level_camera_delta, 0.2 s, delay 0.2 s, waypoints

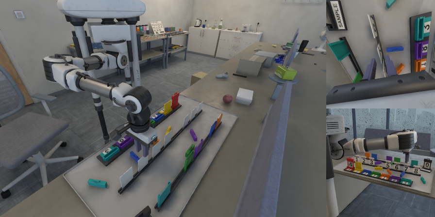R -69 448 372, 0 100 1, -79 0 62, 26. Base. Camera 567, 1 56 83, 100 -2 0

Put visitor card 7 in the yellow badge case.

R500506498499499500500 B499500500
